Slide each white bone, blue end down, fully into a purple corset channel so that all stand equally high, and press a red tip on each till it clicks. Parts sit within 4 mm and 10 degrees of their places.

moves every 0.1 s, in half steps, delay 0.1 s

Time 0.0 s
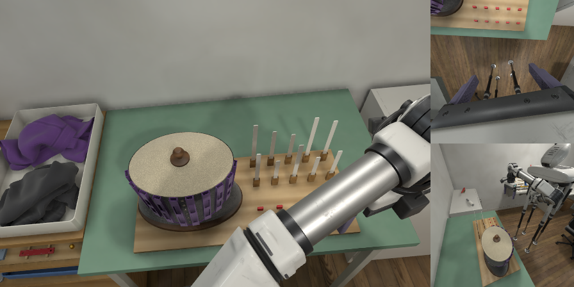C552 R560634309501600500594499535110e490605260

hold
R500496500
R500482500e500482500
R500464500e500464500
R502450499e500452500
R500448500e503452501
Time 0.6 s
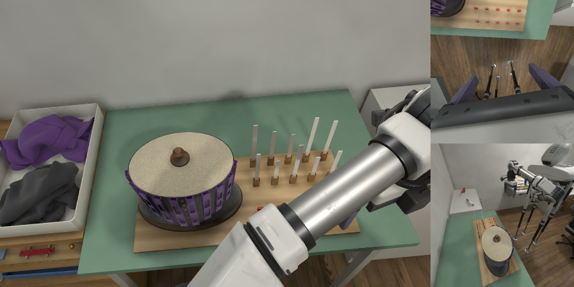C552 R560629309501600500594499535110e490602260

R500450500e502454499
R500456500e500458500
R500460500e500458500
R500460500e498458501
R500468500e497460499
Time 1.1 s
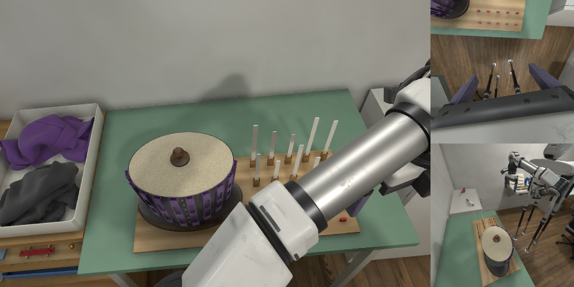C552 R560617309501600500594499534110e490590260

R500484500e497476499
hold
hold
hold
hold
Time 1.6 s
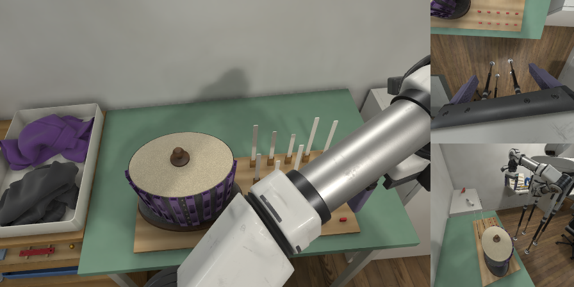C552 R560614309501600500594499535110e490585259

hold
B504504493
B512512480
B521522465
B529529454
B534534446
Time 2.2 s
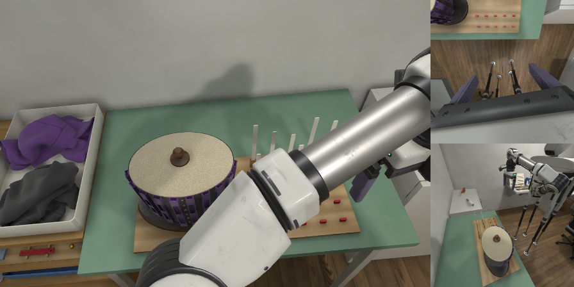C552 R562614313501600500596499528110e489585267

B535535443
B533533445
B529528453
B522521465
B512512479
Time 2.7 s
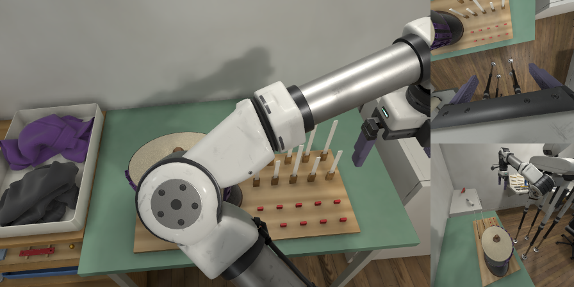C552 R567614326501600500600499510110e487585294

hold
hold
hold
hold
hold
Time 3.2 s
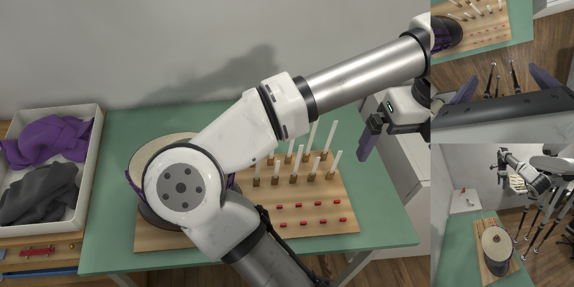C552 R569614327501600500600499507110e488585299

hold
hold
R495506504500492500460
R490512506500482500460
R485518511500472500460
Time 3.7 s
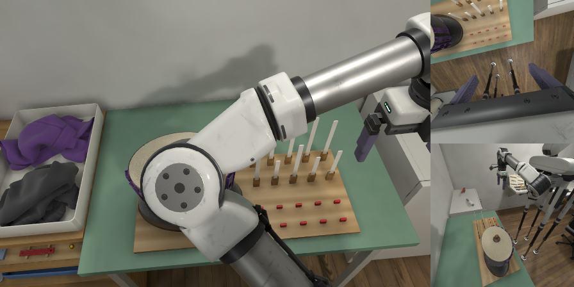C552 R568615328501600500599499511110e488585299

R481522512500466500500
R478526516500462500500
R476526516500462500460e484510487
R478526516500462500460e485524500
R480526515500462500460e486520497
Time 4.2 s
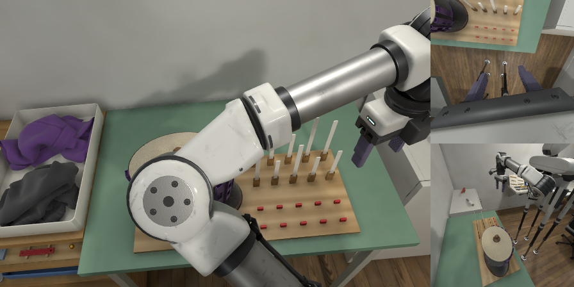C552 R563621331501600500591499541060e484585294

R480526515500462500469
R478526514500462500500
R478526514501462502500
R478526516503462501500e488512492
R478524516502462499500e486526502
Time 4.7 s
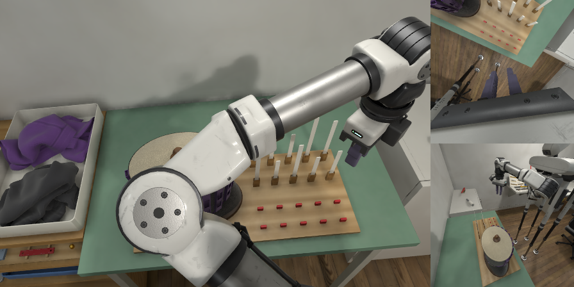C552 R558628335500600500572500570022e481587291

R478526516500462500500e484522498
R478526514500462500500
R479526513500462500500
R479524513500462500500
R478526516500462500500e490514496
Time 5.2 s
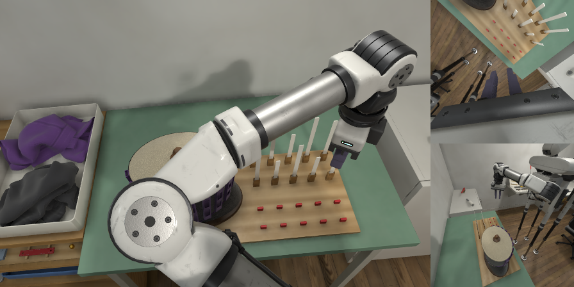C552 R552635339500600500544500590022e478591290

R478526516500462500500e486530504
R480526515500462500500e489524500
R480526515500462500500e492508492
R480524515501464502500
R481520512501468502500
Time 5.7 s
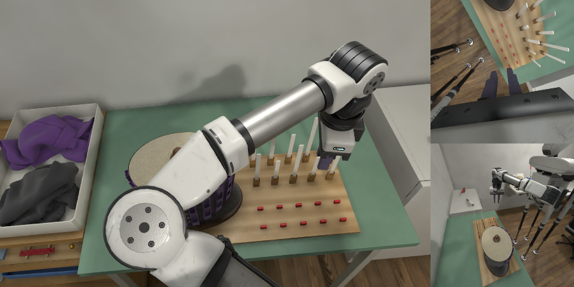C552 R546641342500600500511500599022e475595289

R485518511502474499500
R490512506502482499500
R493508503500490500500
hold
R501500502500498500500
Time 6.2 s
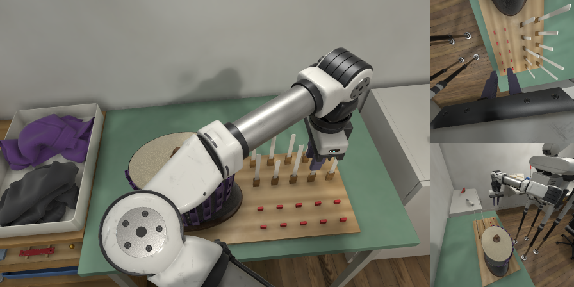C552 R543645344500600500493500600022e475594287

R501500502
R500500500
hold
hold
R488500522
R474500548
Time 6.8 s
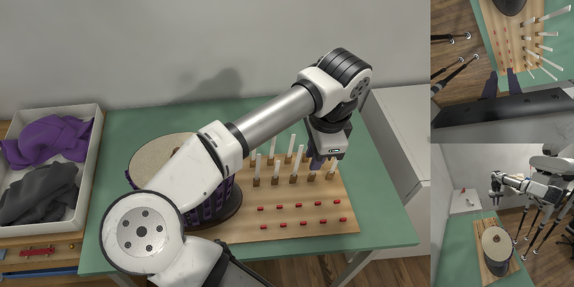C552 R543645345500600500492500600022e475594287

R460500575
R451500592
R446502598
R445504601
R445510601
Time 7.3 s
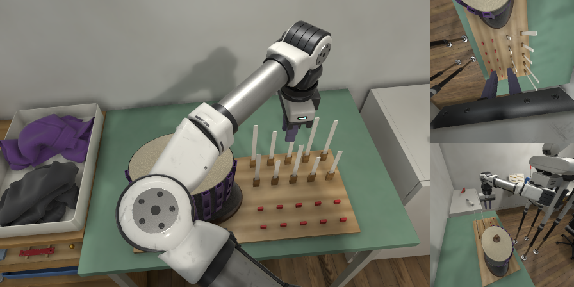C552 R531645366501600500492501600022e477597293

R446518598
R450536592
R457552579
R475556549
R490548522
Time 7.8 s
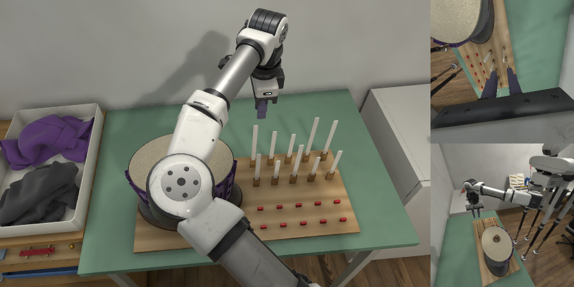C552 R519654388501600499492501600022e483604305

R498532505
R500516500
R500506500
hold
hold
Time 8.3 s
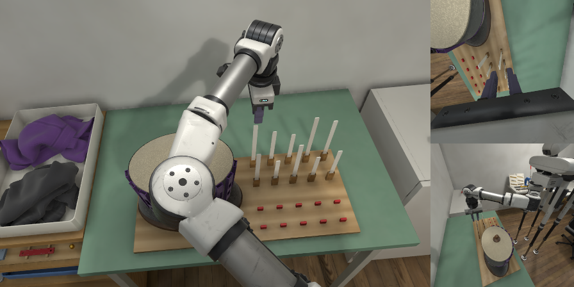C552 R518660389500600500492500600022e483608307

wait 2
R498514496
R496526495
R495538498
R497540499
R499534498
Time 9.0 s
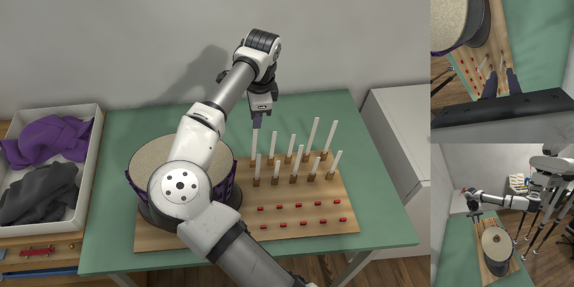C552 R517665389500600500492500600022e482610306

R499524498
R500514500
hold
hold
R502500499500500500478
hold
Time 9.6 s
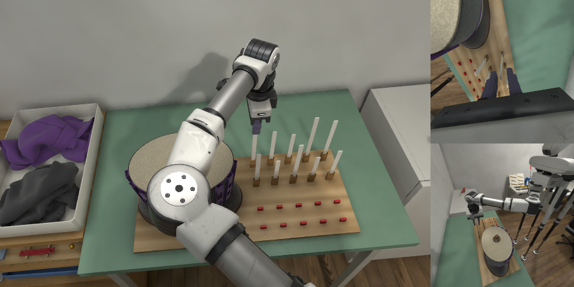C552 R517670389500600500492500600022e481613306

R500502500
hold
hold
hold
hold
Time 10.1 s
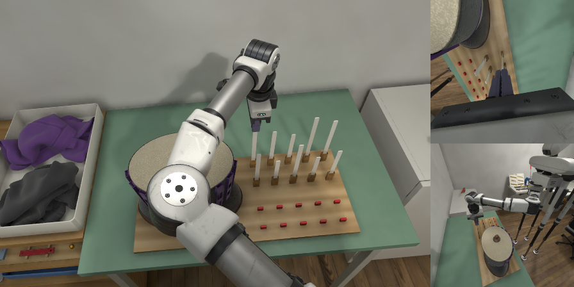C552 R517670389500600500492500600001e481613306

hold
R500476500
R500448500
R497416499
R496396495
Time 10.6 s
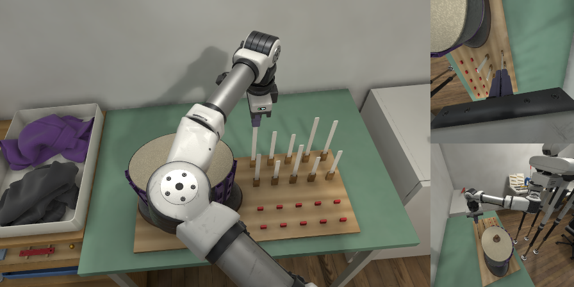C552 R517663389500600500492500600001e481610306

R488388488
R482390477502502499500
R474394470
R470396465502502499500
R469398461503504501500
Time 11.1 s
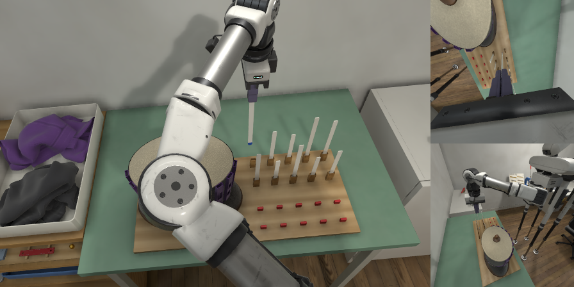C552 R513635383501600501493499600001e482598301

R464402456
R458410450500502500500
R451418445500502500500
R443428435502504499500
R438440428503504501500
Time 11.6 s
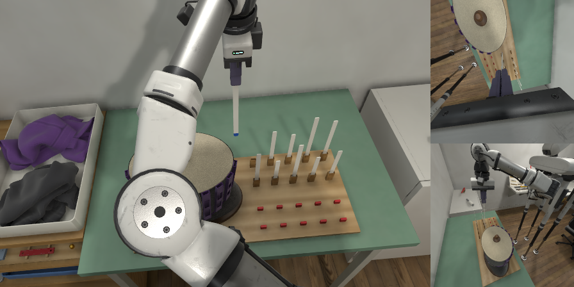C552 R502611370501600503496497600001e480587290

R433458422
R431472418500502500500
R426486416502504499500e463520420
R425496414e463528420
R425506414500502500500
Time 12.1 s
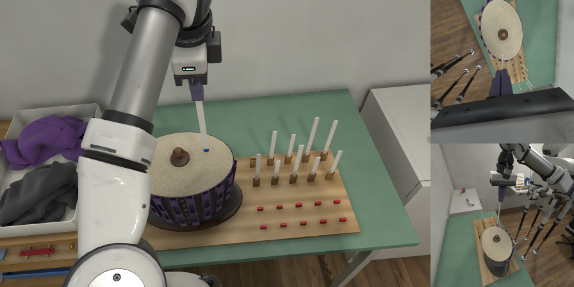C552 R485603349501600506500494600001e472586270

R428514415500502500500
R432532420502504499500e482522406
R440544430502504499500e495506400
R461550453e498506427
R483544479500502500500e495514463
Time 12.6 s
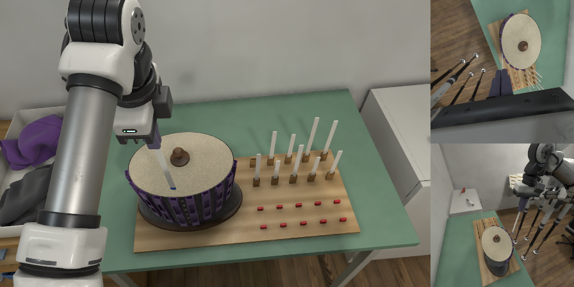C552 R468609329501600508502492600001e466592246

R496532495
R498516501
R500504500
hold
hold
hold
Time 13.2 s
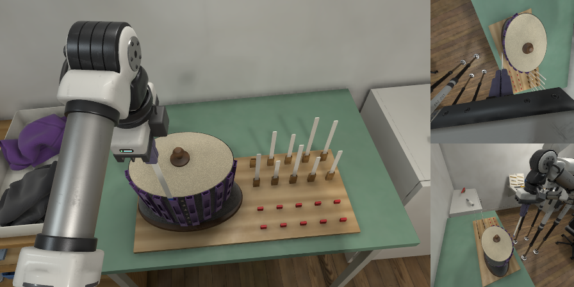C552 R467615328501600508503492600001e466594241

hold
R499506509
R501512517
R501520517
R500522511
R500524506
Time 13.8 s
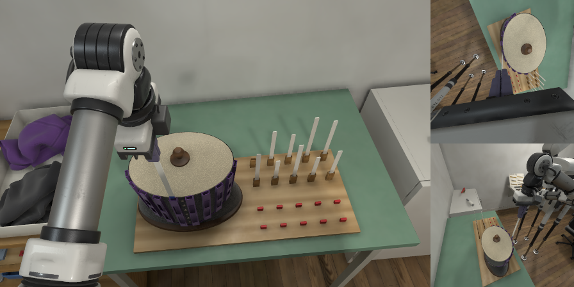C552 R467618330501600508503492600001e465595243

R499520503
R500512500
R500504500
hold
hold
R501522502
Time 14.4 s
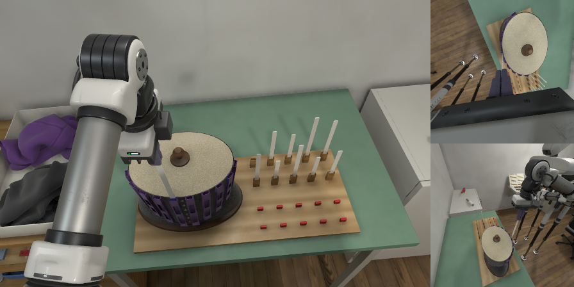C552 R467621331501600508503492600001e464597243

R502546504
R500568504
R500578504
R502584506
R503584507
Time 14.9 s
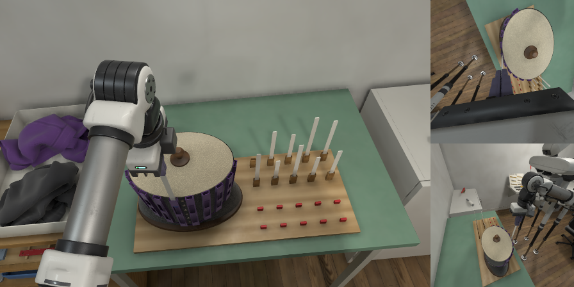C552 R467634332501600508503492600001e462603242

R502584506
R502584506
R502582506
R502574506
R502554506
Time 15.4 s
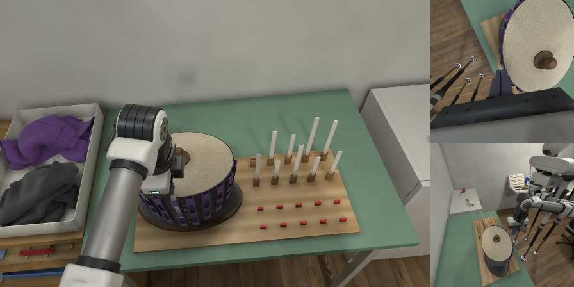C552 R467656333501600508502492600001e460614241

R502532504
R503514501
hold
hold
R502500499499502498515
hold
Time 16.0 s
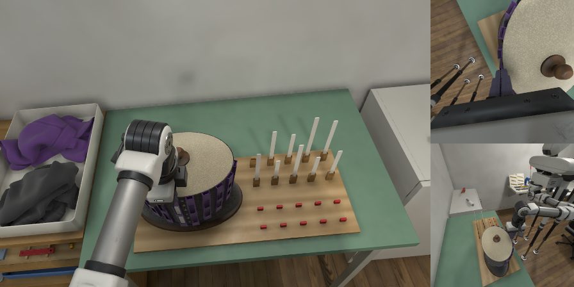C552 R467664334500600508502492600001e459618241

hold
hold
hold
hold
hold
hold
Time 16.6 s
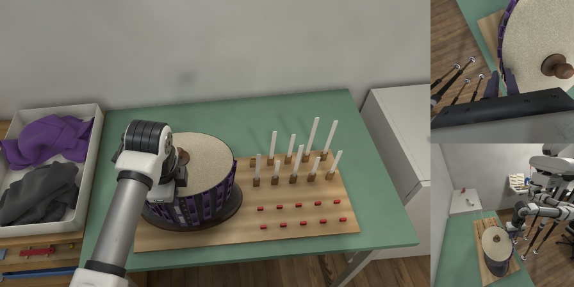C552 R467664334501600508503492600016e460618241

R502474499500498500506
R508452503
R537448521
R569462541498498501500
R590480554
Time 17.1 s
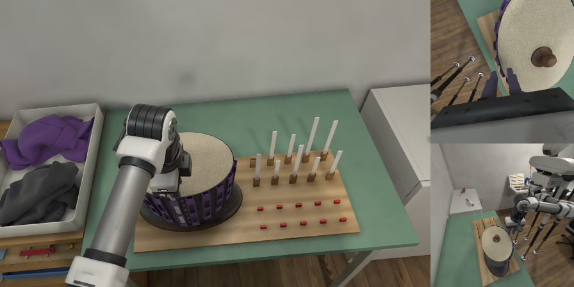C552 R472655337501600508502492600022e460614243

R596494560498496501500
R599500561497496499500
R599500561
R597500561498498501500
R596500560498496501500
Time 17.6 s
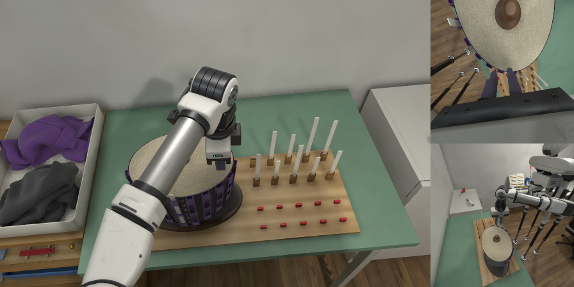C552 R497654353501600505499495600022e462608265

R596500560
R596500560498496501500
R597500561
R599500561497498499500
R597500561499498498500
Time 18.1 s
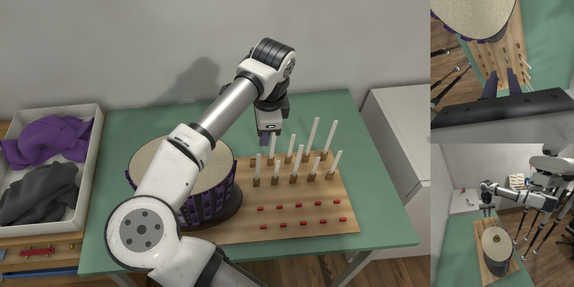C552 R522654369500600503496497600022e472605290

R597500561500496500500
R597500561500496500500
R597500561498496501500
R596504560
R588510555500498500500
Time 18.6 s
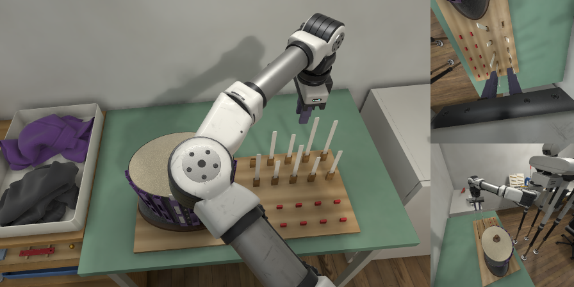C552 R547654385500600500493500600022e490604312

R561522537
R530532520500498500500
R509528507
R503516501
R500506500
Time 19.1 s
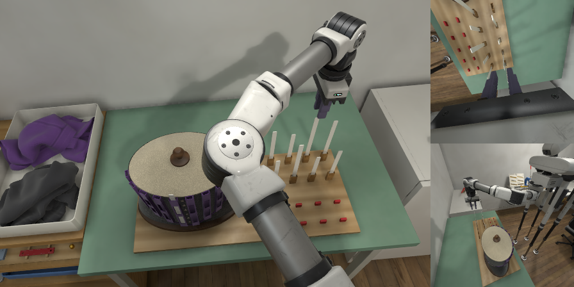C552 R558660392499600500492500600022e502606322

hold
hold
hold
hold
R500512500
R501526502
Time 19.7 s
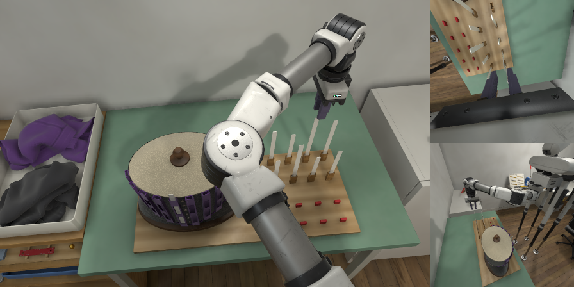C552 R558660392500600500492500600022e501607322

R501536502
R501538502
R501534502
R500526500
R500512500
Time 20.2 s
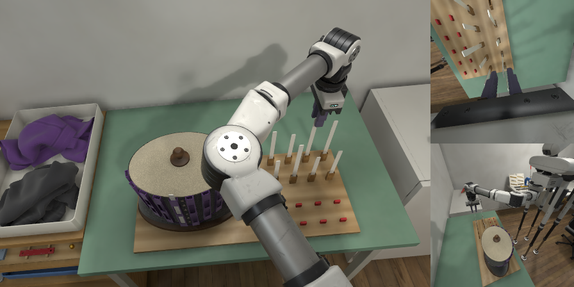C552 R558669392500600500492500600022e501611323

R500504500
hold
R500500500499502498478
hold
R500502500500500500500
hold
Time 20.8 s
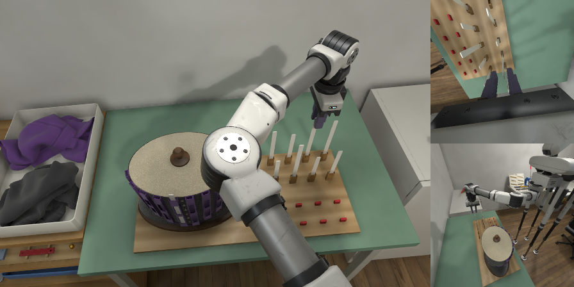C552 R558670392500600500493500600016e501612323

hold
hold
hold
hold
R500476500
R498448501
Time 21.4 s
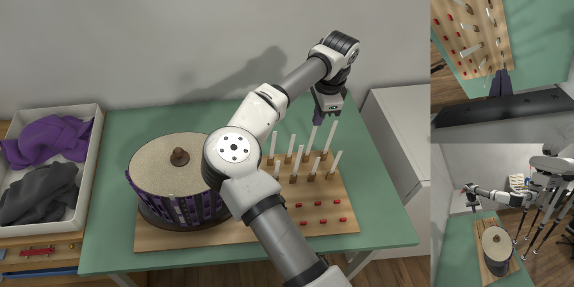C552 R559670392500600500492500600001e501612323

R495416498
R490402491
R468402474502498499500
R446416460
R431428449501496502500
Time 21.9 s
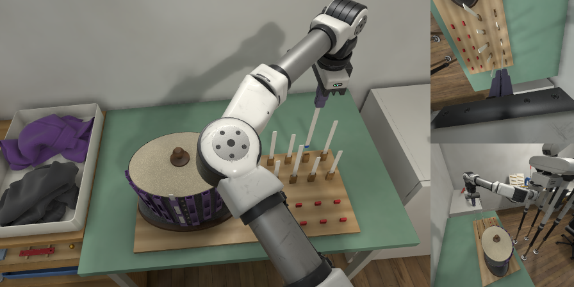C552 R554648389500600501492499600001e500602320

R429432443501496502500
R429434443
R426434442502498499500
R423438441503496501500
R423442439
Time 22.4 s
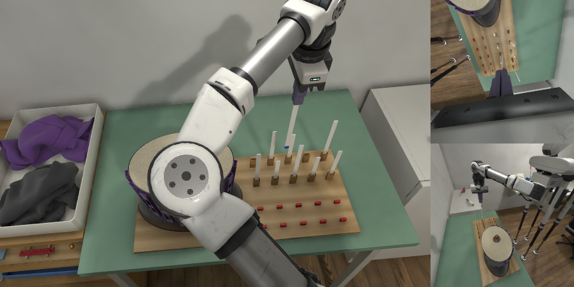C552 R536630374500600503489497599001e486593303

R422448437501498502500
R417454437500496500500
R415462436500496500500
R414466434
R411474433501498502500
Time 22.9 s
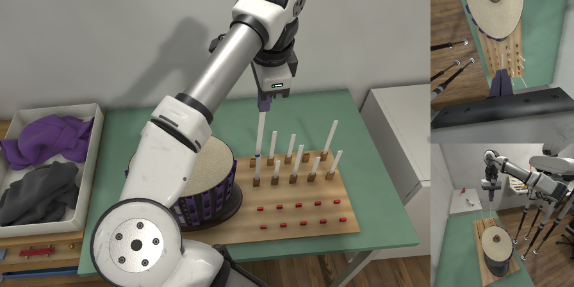C552 R515618357499600505486495599001e475589283

R411480433503496501500
R411488431
R411492431500496500500
R411498431500496500500e485506407
R414500434501498502500e496492402
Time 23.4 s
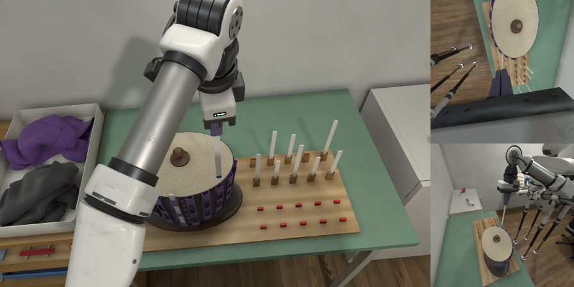C552 R492614339499600507483493598001e467593260

R429500445501498502500e500496422
R449502461
R470508480
R486510493
hold
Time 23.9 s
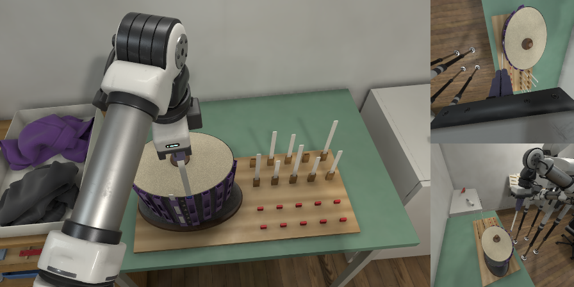C552 R478615328498600508482492598001e466594243

hold
hold
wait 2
R499506509
R496512517
R497518519
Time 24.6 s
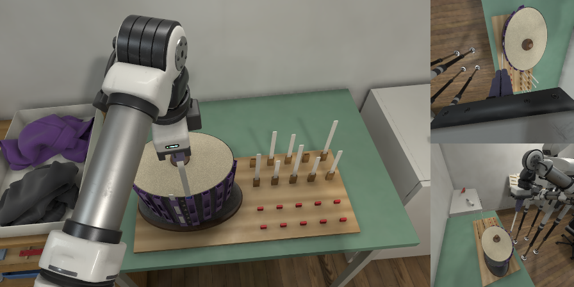C552 R478616329498600508482492598001e466594244

R498522512
R500524504
R499522503
hold
R500504500
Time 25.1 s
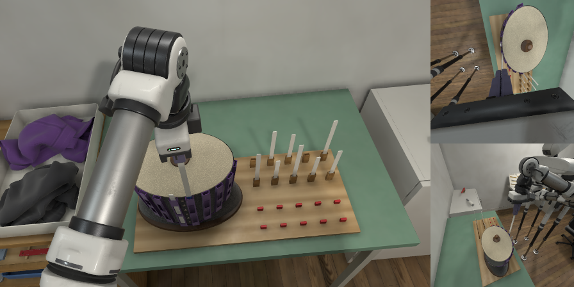C552 R477621332498600507482492598001e464597245

hold
hold
R498522501
R499546503
R500568504499500498500
R499578507
